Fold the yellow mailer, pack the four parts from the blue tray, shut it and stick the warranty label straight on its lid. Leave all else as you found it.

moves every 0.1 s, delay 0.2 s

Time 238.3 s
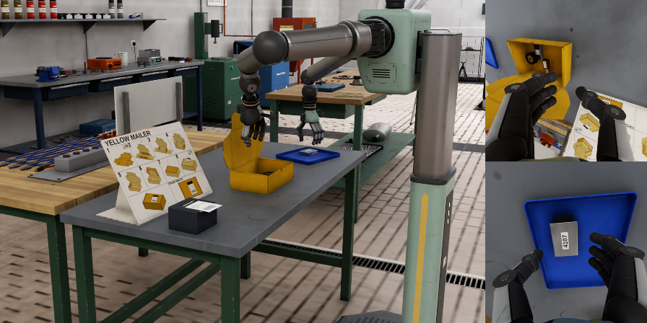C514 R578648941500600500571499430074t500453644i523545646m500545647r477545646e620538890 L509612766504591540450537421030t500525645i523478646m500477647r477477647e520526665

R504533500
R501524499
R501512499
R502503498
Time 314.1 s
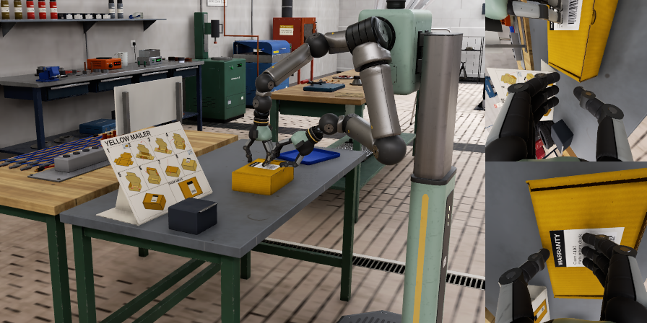C514 R514644820493600503591507458051t500464645i523533646m500532646r477534646e575533847 L533631773428562532556579474023t500521645i523481646m500481646r477481646e612602681

R507497497i500502501m500503501
R512496495
R517496492i500501500m500501500 L502499499
R518498492
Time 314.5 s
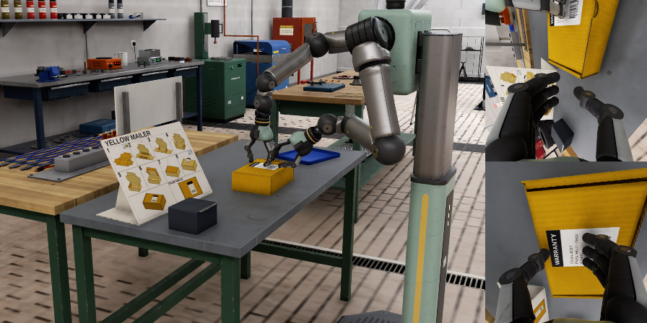C514 R516644820494600503591507458053t500464645i523534647m500535647r477534646e575532848 L533631773428562532556579474023t500521645i523481646m500481646r477481646e612602681

R516501493m500499500
R510505496 L501500500500500499500
R505507498
R502505500
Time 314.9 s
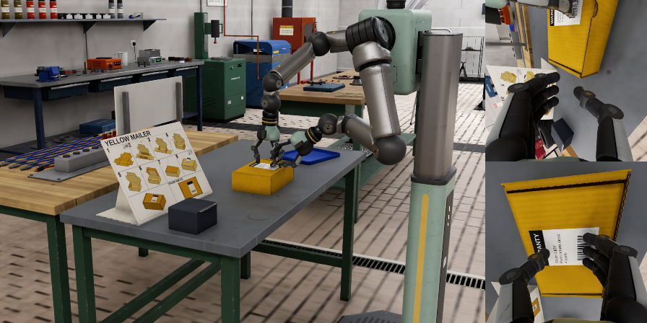C514 R523644816493600503591507458053t500464645i523535647m500535647r477534646e577531851 L533631773428562532556579475023t500521645i523481646m500481646r477481646e612602681

R502502500
R501492501
R500481505
R503473516m500501500
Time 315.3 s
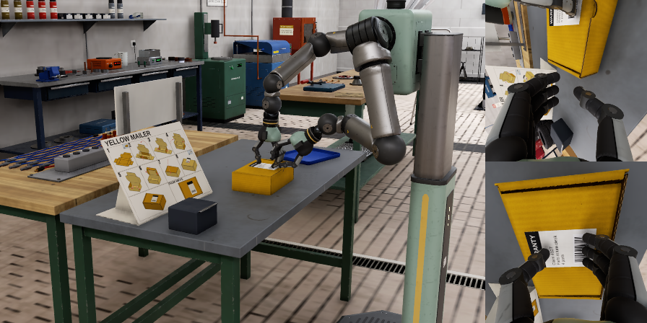C514 R523644816494600503591506458052t500464645i523534646m500533647r477534646e577532851 L533631773429562532557578475023t500521645i523481646m500481646r477481646e612602681

R509472527
R513473536
R515474542e522478532 L501499501
R515474544e524476530
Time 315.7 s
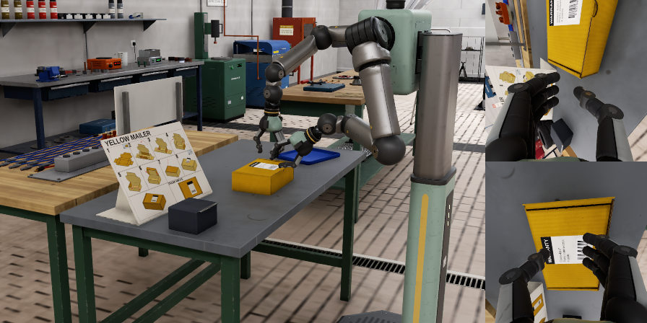C514 R526632827493600503591507458053t500464645i523535646m500535647r477534646e582523862 L533631773429562532557578475023t500521645i523481646m500481646r477481646e612602681

R515474543 L501499500
R515474543
R515476539
R509485523
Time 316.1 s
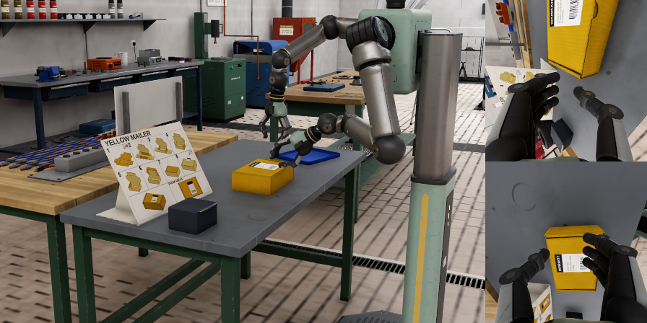C514 R531622844493600502591507458053t500464645i523535646m500535647r477534646e591515872 L533631773429562532557578475023t500521645i523481646m500481646r477481646e612602681

R504495508
hold
hold
hold
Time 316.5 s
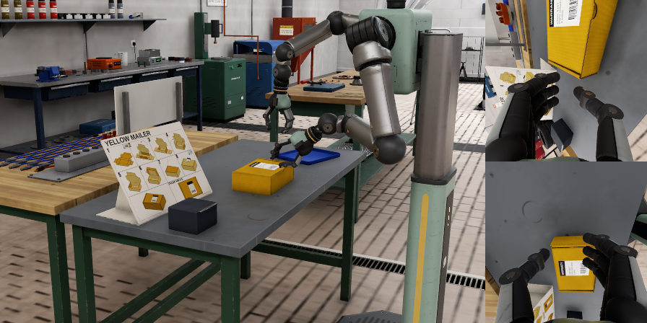C514 R535617853493600502591507458053t500464645i523535646m500535647r477534646e598511878 L533631773429562532557578474023t500521645i523481646m500481646r477481646e612602681

hold
hold
R500500499 L502499499
hold
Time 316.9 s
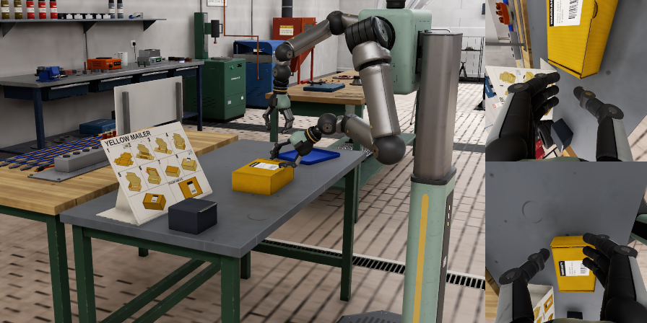C514 R535617852494600502591507458053t500464645i523535646m500535647r477534646e598511878 L533631773429562532557578474023t500521645i523481646m500481646r477481646e612602681

hold
hold
hold
hold
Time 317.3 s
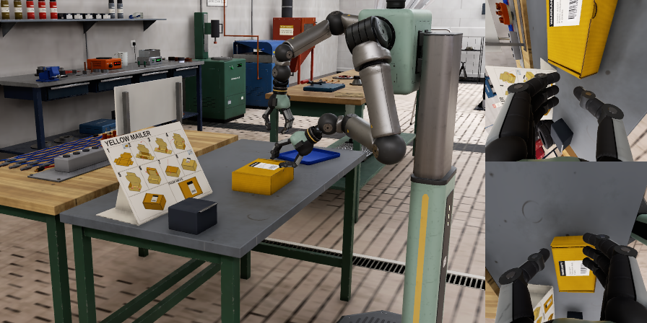C514 R534617852494600502591507458053t500464645i523535646m500535647r477534646e598511878 L533631773429562532557578474023t500521645i523481646m500481646r477481646e612602681

hold
hold
hold
hold
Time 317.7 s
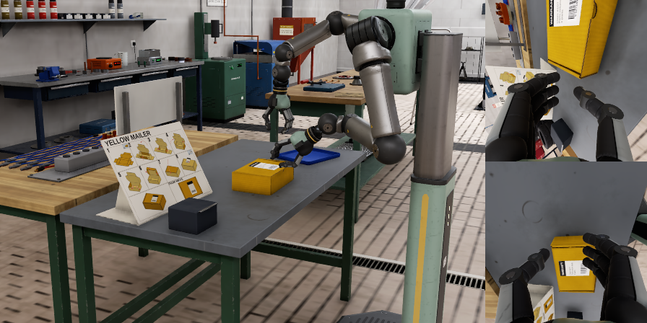C514 R534617852494600502591507458053t500464645i523535646m500535647r477534646e598511878 L533631773429562532557578474023t500521645i523481646m500481646r477481646e612602681

hold
hold
hold
hold
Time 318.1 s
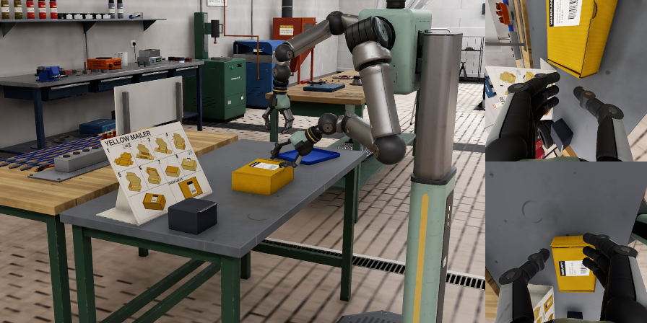C514 R534617852494600502591507458053t500464645i523535646m500535647r477534646e598511878 L533631773429562532557578474023t500521645i523481646m500481646r477481646e612602681

done
